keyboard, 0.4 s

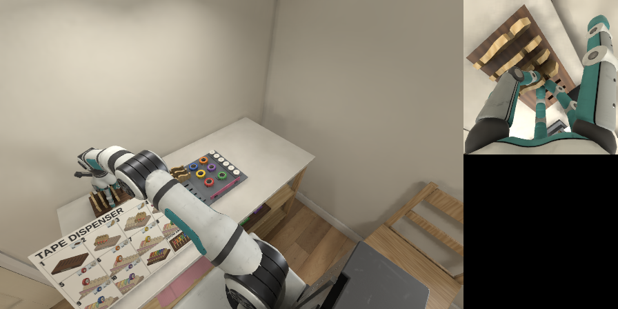R -588 742 568, -21 96 20, 75 2 66, 14, tips 0 -15 146, 100 -32 139, 9 12 146, -9 12 145, -91 -29 144. Base. Camera 1599, 0 68 74, 100 0 0

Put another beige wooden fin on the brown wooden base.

> d31 r35 w2 q8 z2 index 6 -3 -4 ring 0 0 1 little -11 -4 -6
